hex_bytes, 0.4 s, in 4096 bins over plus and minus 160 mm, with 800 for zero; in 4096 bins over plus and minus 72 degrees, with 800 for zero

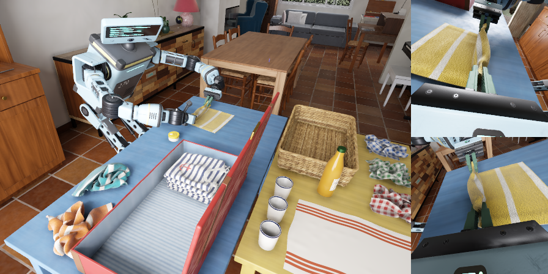R -42 702 1308, 39 41 83, 90 4 -44, 9. L 37 701 1483, -40 41 -82, -90 -3 43, 10. Base. Camera 740, 2 54 84, 100 -4 0

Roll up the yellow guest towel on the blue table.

8FE80E78A80A83A9B9F1A9067E27877EA83E63EF28800800800
